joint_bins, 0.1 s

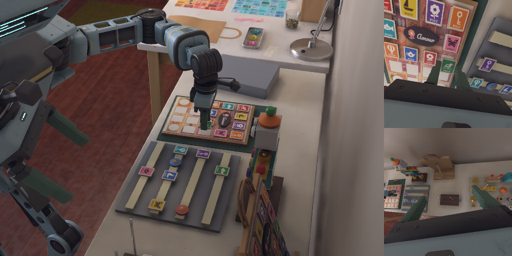R joints -15 142 75 75 118 -73 10, 609 -209 452, 54 36 -76, 50 -87 -5, 110. L joints 103 73 -74 104 86 -93 49, 471 434 57, -1 1 -100, 32 -95 -1, 33. Torso joints 386. Base. Camera 1055 -569 951, -42 66 -62, 85 53 -1

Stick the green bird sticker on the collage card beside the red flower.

128 128 128 128 128 128 128 255 126 128 127 129 127 131 128 63 128 128 128 128
